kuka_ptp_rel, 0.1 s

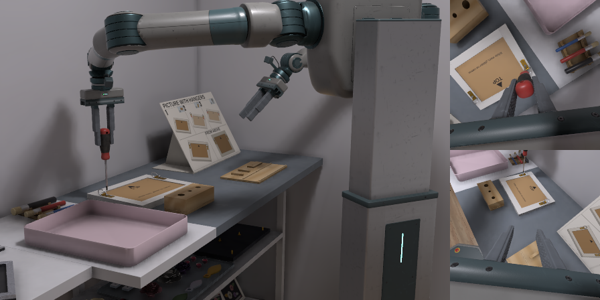R joints 85 22 -106 109 81 -29 -2, 517 135 244, -1 71 -71, 100 0 -1, 50. L joints 70 84 -84 90 -92 76 17, 473 661 202, -1 -1 -100, -19 98 0, 33. Torso joints 875. Base. Camera -1403 1071 580, 89 -40 -21, -40 -91 0

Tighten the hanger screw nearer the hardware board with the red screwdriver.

R: PTP_REL {A1 0.00, A2 0.01, A3 0.00, A4 -0.02, A5 0.04, A6 0.01, A7 -0.05}
L: PTP_REL {A1 0.27, A2 -1.11, A3 0.42, A4 1.07, A5 -0.73, A6 0.75, A7 8.05}
L: GRIP(0.4)
